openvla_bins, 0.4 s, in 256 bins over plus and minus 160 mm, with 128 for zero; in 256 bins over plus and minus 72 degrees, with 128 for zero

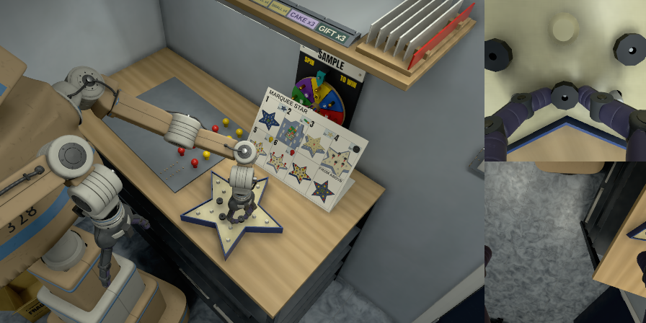R -253 197 811, -1 64 77, 41 -70 59, 126, tips 0 -74 146, 0 74 147. L -4 196 1280, -1 64 77, 88 -36 31, 19, tips 0 18 145, 0 -18 146. Base. Camera 1158, 1 -64 -77

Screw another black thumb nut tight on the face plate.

128 128 128 128 128 128 255 128 128 128 128 128 128 128 124 122 128 109 105 48 128 133 129 128 122 129 128 128 128
